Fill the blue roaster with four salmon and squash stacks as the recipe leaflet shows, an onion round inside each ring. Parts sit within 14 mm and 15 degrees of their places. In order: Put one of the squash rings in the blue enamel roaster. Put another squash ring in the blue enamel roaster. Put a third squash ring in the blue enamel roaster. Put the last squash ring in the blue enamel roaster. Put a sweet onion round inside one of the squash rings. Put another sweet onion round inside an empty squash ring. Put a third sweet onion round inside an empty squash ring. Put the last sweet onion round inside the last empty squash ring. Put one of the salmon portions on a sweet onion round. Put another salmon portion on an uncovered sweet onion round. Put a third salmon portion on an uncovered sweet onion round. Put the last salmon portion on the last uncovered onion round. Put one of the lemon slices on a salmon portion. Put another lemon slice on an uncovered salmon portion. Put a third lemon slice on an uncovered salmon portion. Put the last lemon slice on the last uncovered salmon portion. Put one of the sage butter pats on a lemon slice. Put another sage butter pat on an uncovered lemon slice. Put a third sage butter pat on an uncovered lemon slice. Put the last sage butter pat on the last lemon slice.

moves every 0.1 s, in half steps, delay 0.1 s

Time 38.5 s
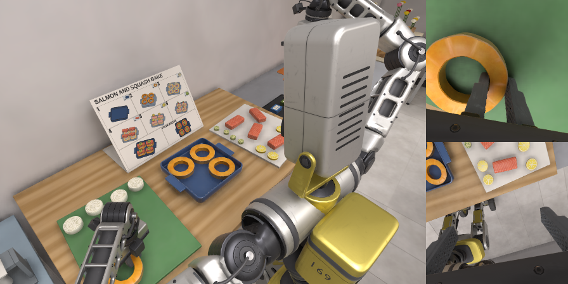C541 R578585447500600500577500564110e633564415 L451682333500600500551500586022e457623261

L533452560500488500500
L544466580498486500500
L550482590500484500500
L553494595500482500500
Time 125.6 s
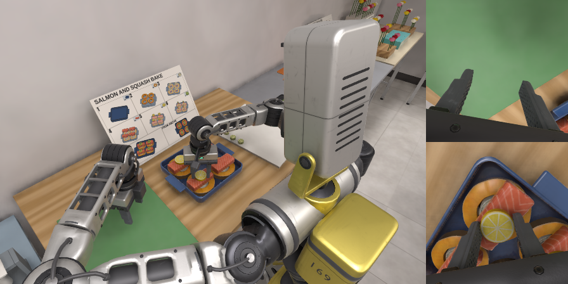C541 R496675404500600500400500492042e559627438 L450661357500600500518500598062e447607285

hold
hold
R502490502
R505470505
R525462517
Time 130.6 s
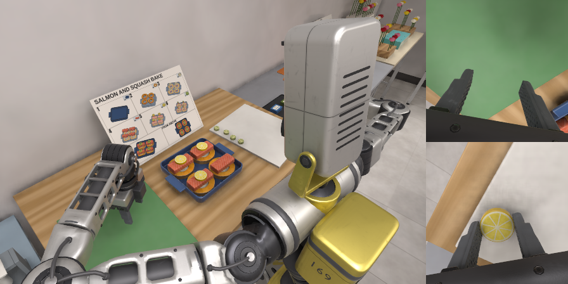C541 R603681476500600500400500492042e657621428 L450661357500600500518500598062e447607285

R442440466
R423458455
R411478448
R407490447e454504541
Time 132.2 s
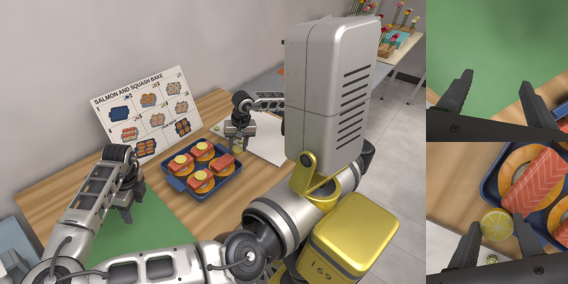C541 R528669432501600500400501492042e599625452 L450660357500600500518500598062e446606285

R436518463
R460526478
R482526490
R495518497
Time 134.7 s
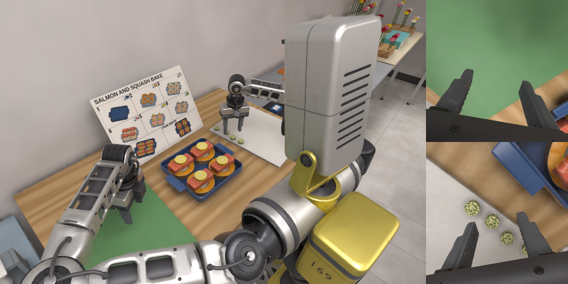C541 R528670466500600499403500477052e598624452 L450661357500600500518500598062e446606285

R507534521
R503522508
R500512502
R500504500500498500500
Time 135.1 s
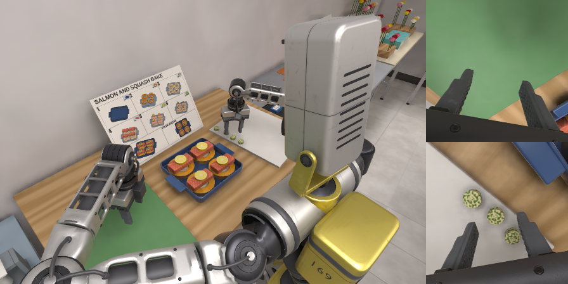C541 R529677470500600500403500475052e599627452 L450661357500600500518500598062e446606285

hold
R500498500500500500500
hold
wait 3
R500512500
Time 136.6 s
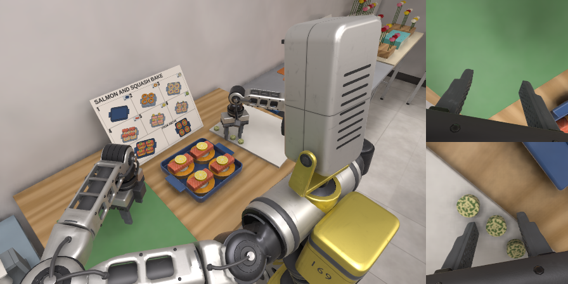C541 R529684470500600500403500475052e599630452 L450661357500600500518500598062e446606285

R500500500
hold
hold
R500496500
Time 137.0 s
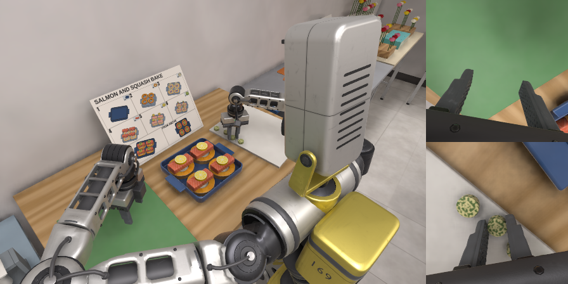C541 R529684470500600500403500475024e599630452 L450661357500600500518500598062e446606285

R500482500
R498462498
R486442488
R470430474
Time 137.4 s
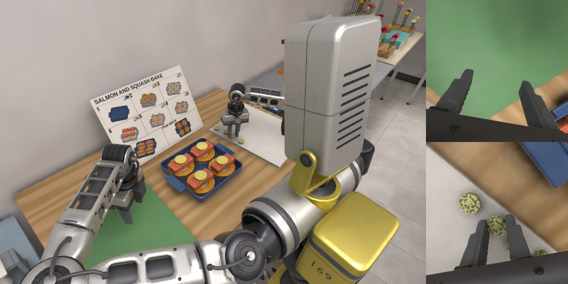C541 R529680470500600500403500475023e599629452 L450661357500600500518500598062e446606285

R451440459
R435456445
R426476438
R424488436
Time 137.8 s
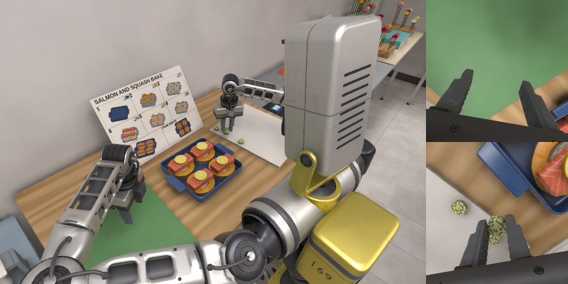C541 R519667461500600500403500475023e590624451 L450661357500600500518500598062e446606285

R424496434
R422498435
R422500435
R424500434
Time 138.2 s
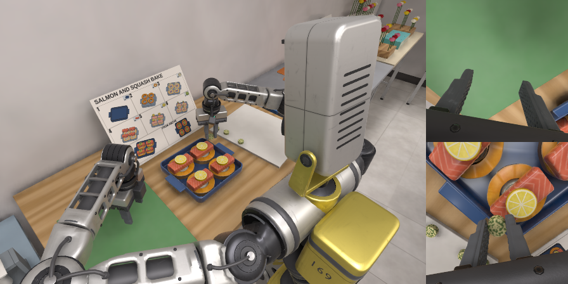C541 R502666447501600500403501475023e573622447 L450661357500600500518500598062e446606285

R424502434
R424504434
R428508440
R440514448
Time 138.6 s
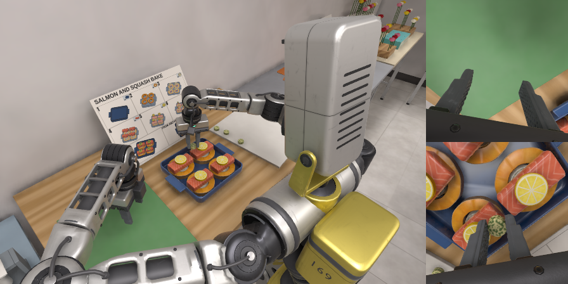C541 R488666434501600500403501475023e556621437 L450661357500600500518500598062e446606285

R461522465
R479528483
R491522495
R498512498
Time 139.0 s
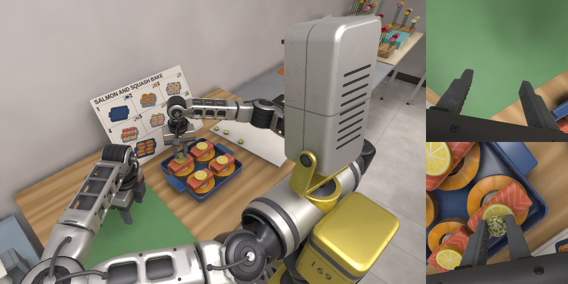C541 R476671424500600500403500475023e548622429 L450661357500600500518500598062e446606285

hold
R500502500
hold
hold
hold
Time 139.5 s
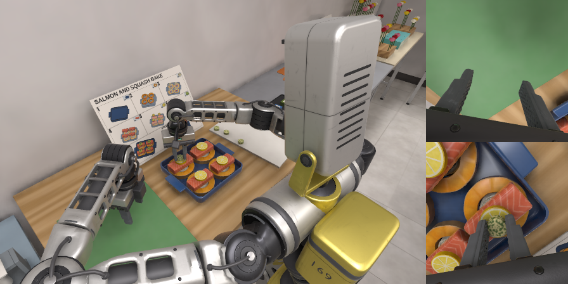C541 R476672424500600500403500475023e547623428 L450661357500600500518500598062e446606285

hold
R502500500500500500515
hold
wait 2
R500490502
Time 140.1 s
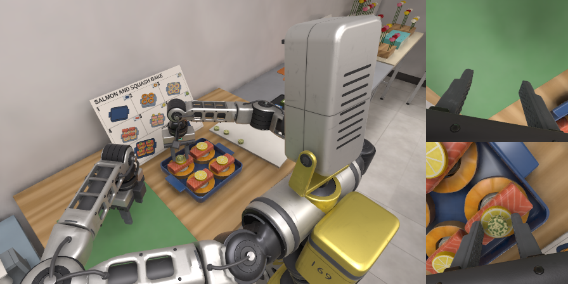C541 R476672424500600500403500475038e548623429 L450661357500600500518500598062e446606285

R500472502
R515462518
R537464543
R554472565
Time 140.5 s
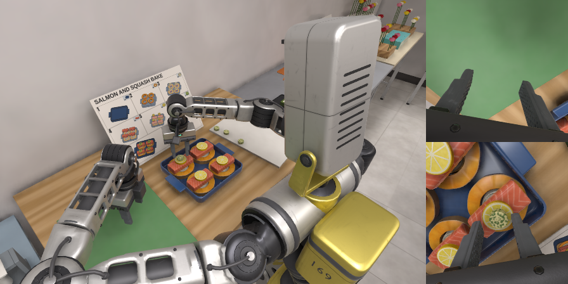C541 R477667426500600500403500475038e549621430 L449661357500600500518500598062e446606285

R561484574
R566494577500500500514
R568498577
R568500577
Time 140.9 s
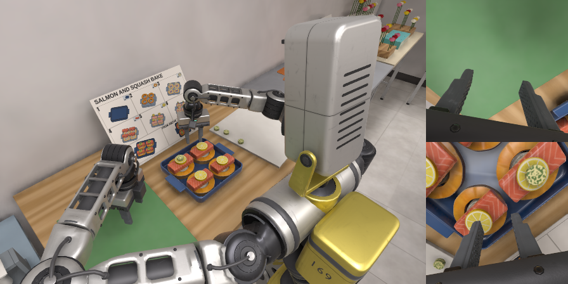C541 R490663441500600500403500475049e561620440 L450661357500600500518500598062e446606285

R566500577
R564500577
R566502579
R566510577
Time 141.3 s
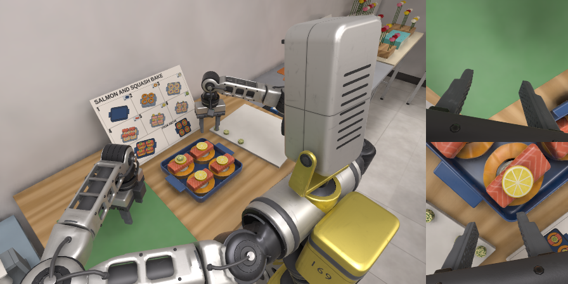C541 R503663456500600500403500475052e575620447 L450661357500600500518500598062e446606285

R564520575
R556532566
R544546550
R527550532
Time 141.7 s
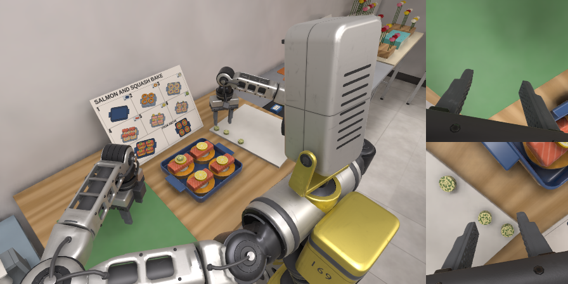C541 R518667475500600500403500475052e586622451 L450661357500600500518500598062e446606285

R513542516
R503528506
hold
hold
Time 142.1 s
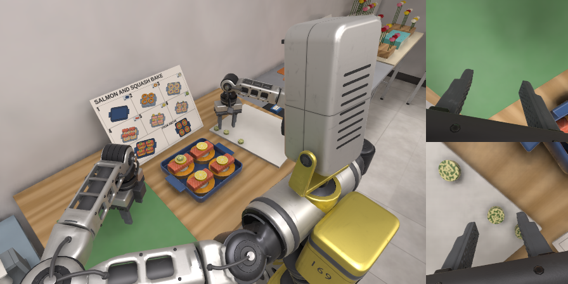C541 R522676479500600500403500475052e589626451 L450661357500600500518500598062e446606285

hold
R500512500
R502526500
R502532500
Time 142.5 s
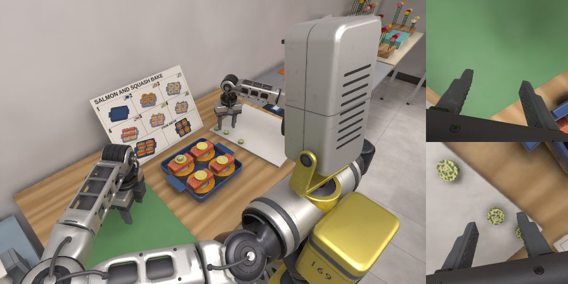C541 R522678479500600500403500475052e589626451 L450661357500600500518500598062e446606285

R500528500
R500520500
R500512500
hold
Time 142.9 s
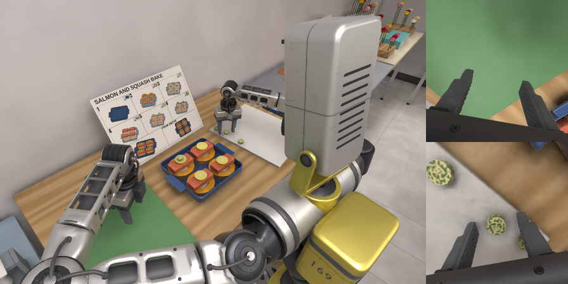C541 R522683479500600500403500475052e589629451 L450661357500600500518500598062e446606285

R500502500
R500500500500500500467
hold
hold
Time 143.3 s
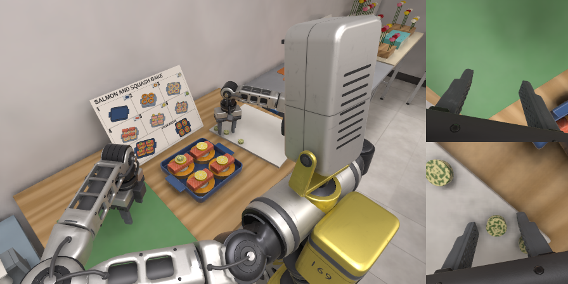C541 R522684479500600500403500475048e589629451 L450661357500600500518500598062e446606285

hold
R500496500
R500478500
R497456496
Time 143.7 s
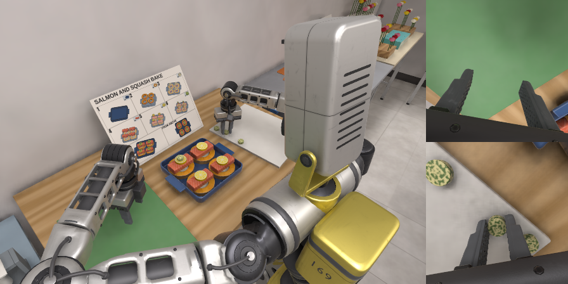C541 R522684479500600500403500475023e589629451 L450661357500600500518500598062e446606285

R485434480
R468424460
R450438439
R440462420
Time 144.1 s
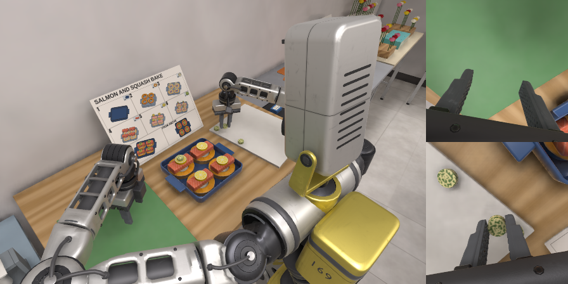C541 R519671475500600500403500475023e587624451 L450661357500600500518500598062e446606285

R433484413
R433496413
R435506417
R442512424
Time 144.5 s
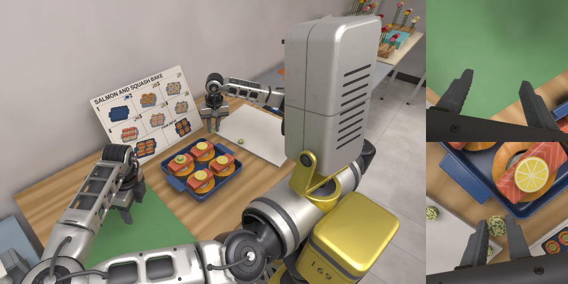C541 R505666457500600500403500475023e576622448 L450661357500600500518500598062e446606285

R460524447
R480530473
R493524491
R497514496
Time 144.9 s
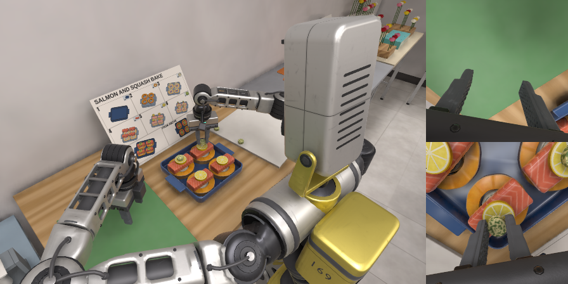C541 R496670445500600500403500475023e568624444 L449661357500600500518500598062e446606285

hold
R500502500
hold
hold
R500500500500500500515
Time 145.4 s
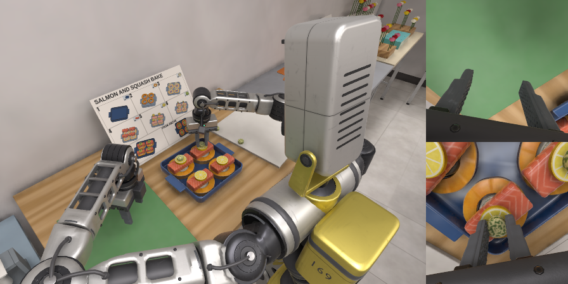C541 R496672444500600500403500475023e567625444 L450661357500600500518500598062e446606285

hold
hold
hold
R500496500
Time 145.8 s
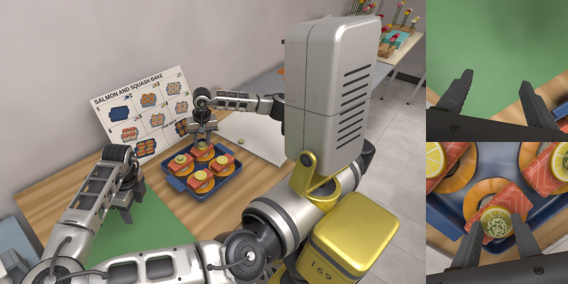C541 R496672444500600500403500475038e567625444 L450661357500600500518500598062e446606285

R502482502
R507466503
R533462515
R561466527
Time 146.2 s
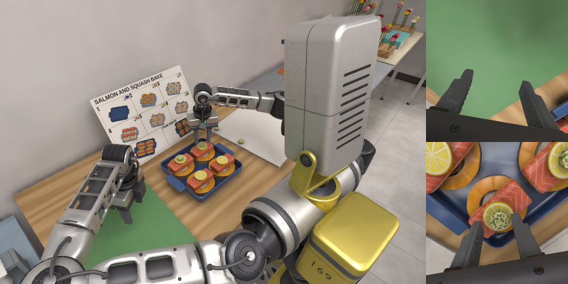C541 R496668444500600500403500475038e568623444 L449661357500600500518500598062e446606285

R580478537
R587490540500500500514
R589498541
R589504539
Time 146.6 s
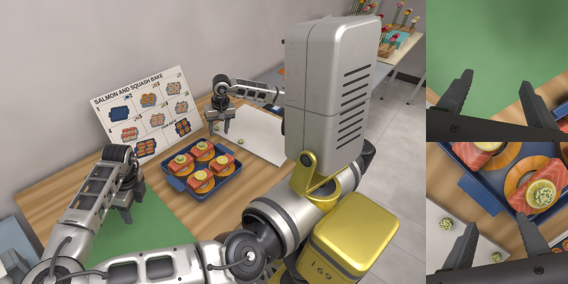C541 R515663453499600501403500475052e583622450 L450661357500600500518500598062e446606285

R587516540
R583528538
R565540529
R543548520
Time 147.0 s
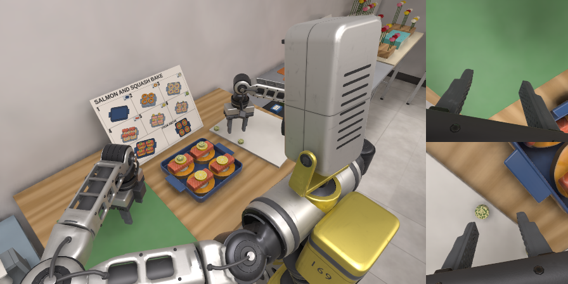C541 R533668462499600501403500475052e602624452 L450661357500600500518500598062e446606285

R524546511
R509536505
R502518502
hold
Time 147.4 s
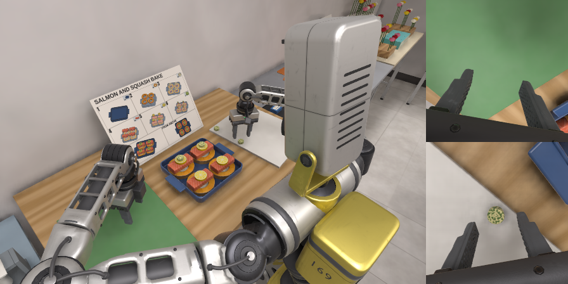C541 R538677463500600500403500475052e609628452 L450661357500600500518500598062e446606285

R500500500
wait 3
R500514500
R502526500
R502530500
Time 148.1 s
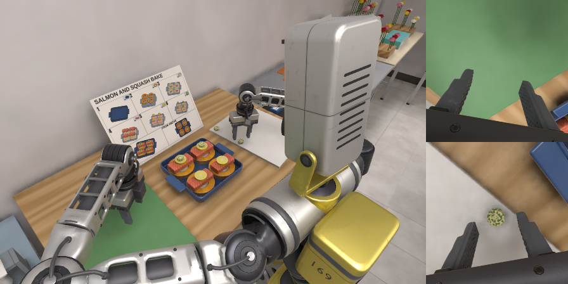C541 R538678463500600500403500475052e609628452 L450661357500600500518500598062e446606285

R500528500498500500500
R500520500
R500512500
hold
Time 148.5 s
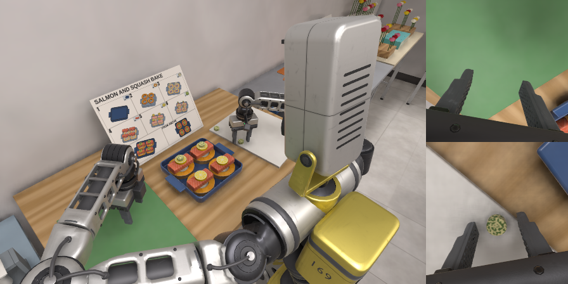C541 R538684463500600499403500475052e609631451 L450661357500600500518500598062e446606285

R500502500
R500500500500500500467
hold
hold
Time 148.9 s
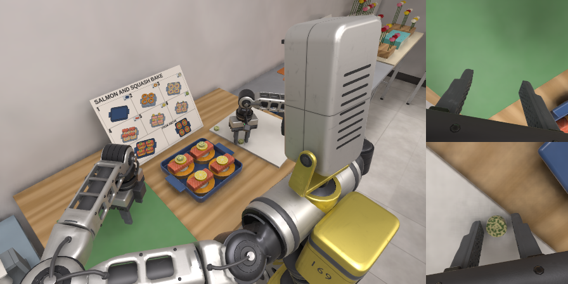C541 R538684463500600499403500475025e609631451 L450661357500600500518500598062e446606285

hold
R500496500
R500480500
R497462496
R487442484e486474504
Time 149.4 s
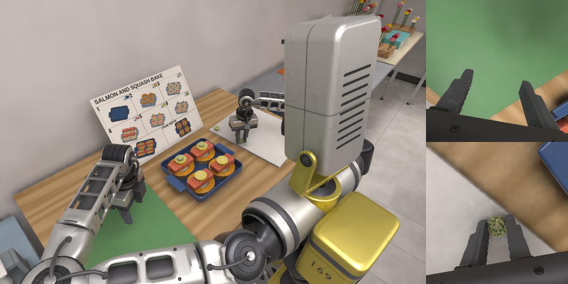C541 R538684463500600499403500475023e609630451 L450661357500600500518500598062e446606285

R475430467e477464505
R462438447e460476504
R449456429e446484502
R444478419
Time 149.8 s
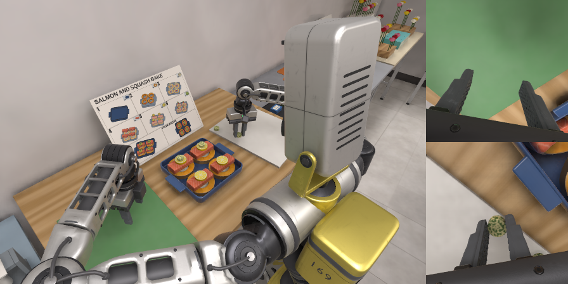C541 R533669456500600500403500475023e604625452 L450661357500600500518500598062e446606285

R441490418
R439496416
R439500416
R441500416
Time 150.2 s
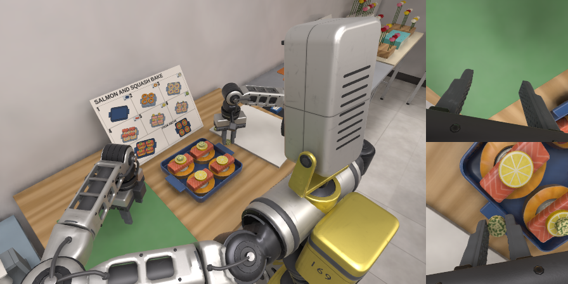C541 R522666441500600500403500475023e590623451 L450661357500600500518500598062e447606285

R441500418
R439502418
R439504418
R444506421
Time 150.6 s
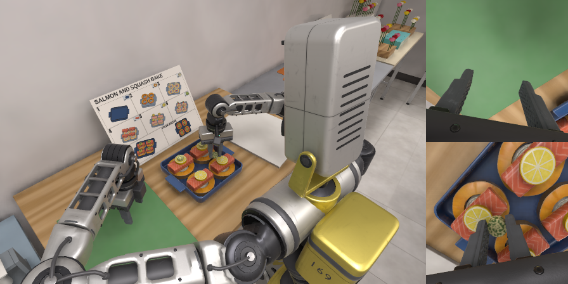C541 R507666420500600499403500475023e573623446 L450661357500600500518500598062e446606285

R452512432
R469522454
R484528476
R495522493
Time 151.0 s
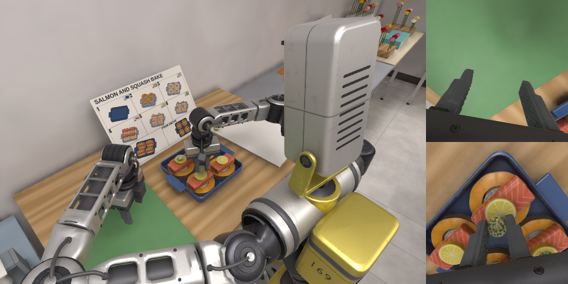C541 R497669405500600500403500475023e560624439 L449661357500600500518500598062e447606285

R498514498
hold
hold
hold
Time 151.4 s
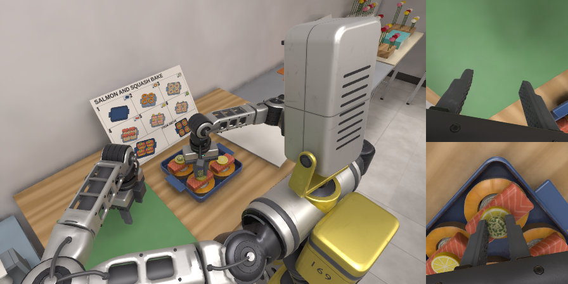C541 R496672404500600499403500475023e559626438 L450661357500600500518500598062e447606285

R500500502500500500515
hold
hold
hold
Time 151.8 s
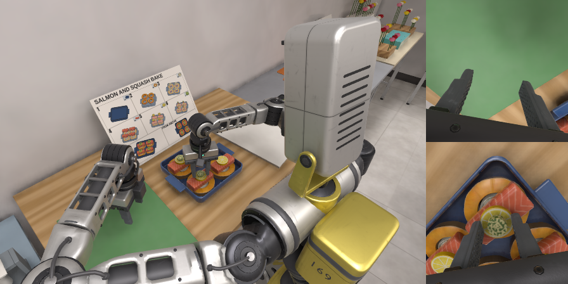C541 R496672404500600499403500475038e559626438 L450661357500600500518500598062e447606285

R500490500
R500472502
R505462521
R512464555
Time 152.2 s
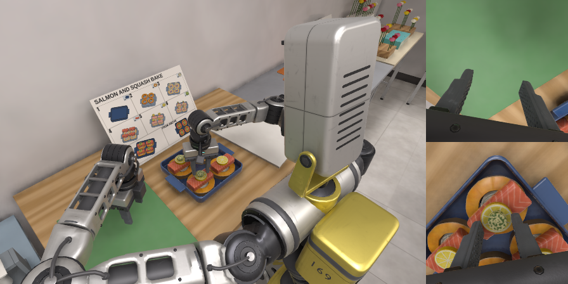C541 R496670405500600499403500475038e559624438 L450661357500600500518500598062e447606285

R516472583
R518484594
R519494600502500500514
R519498602
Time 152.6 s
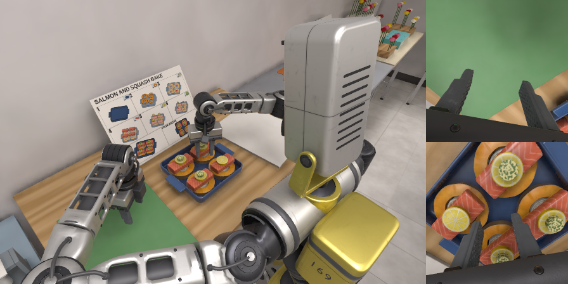C541 R499663423500600499403500475038e566621443 L450661357500600500518500598062e447606285

R519500600
R519500600
R519500600500500500500
R519500600
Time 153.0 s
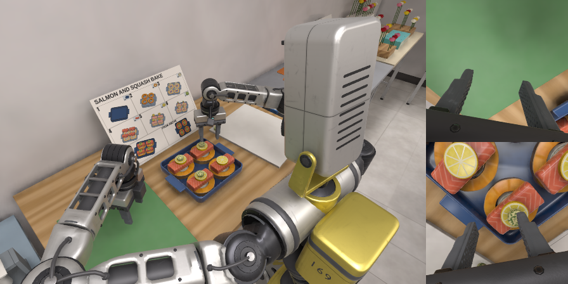C541 R504663446500600500403500475052e574621447 L450661357500600500518500598062e447606285

R519502600
R521504600
R519510598
R518518596
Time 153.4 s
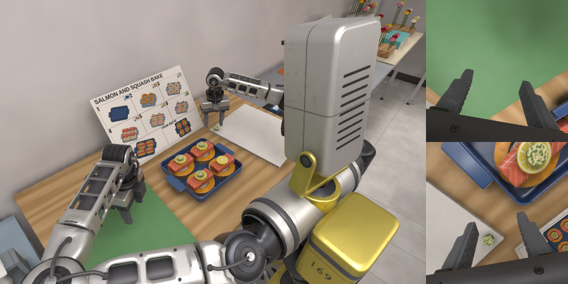C541 R508664468500600499403500475052e576620448 L450661357500600500518500598062e447606285

R517532584
R512548565
R506552540
R501542520
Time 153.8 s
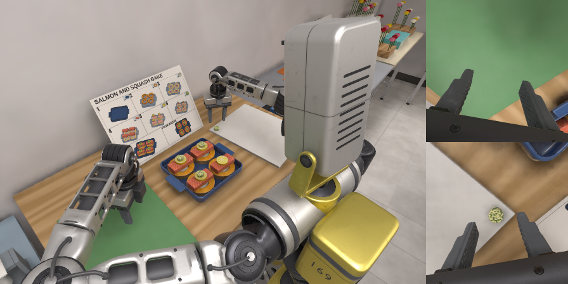C541 R511672485500600499403500475052e572621446 L450661357500600500518500598062e447606285

R499528506
hold
hold
R500500500
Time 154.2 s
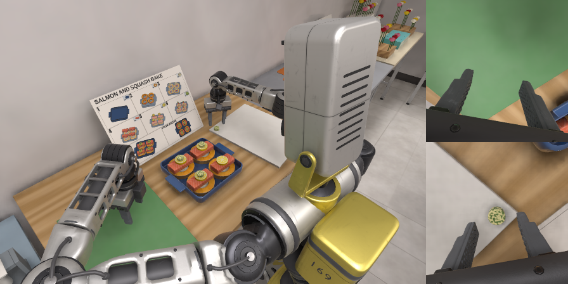C541 R511677486500600500403500475052e571624445 L450661357500600500518500598062e447606285

hold
hold
hold
R500502500
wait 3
R500512498
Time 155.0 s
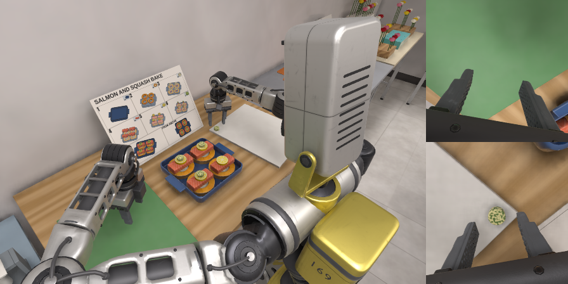C541 R511677486500600500403500475052e571624445 L450661357500600500518500598062e446606285

R500526498
R500532500
R500528500
R500518500
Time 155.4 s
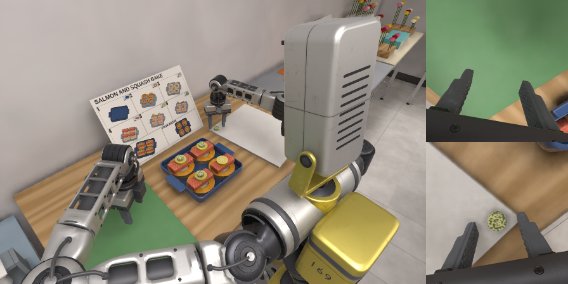C541 R511682486500600500403500475052e571626445 L450661357500600500518500598062e447606285

R500512500
hold
hold
R500498500500500500467
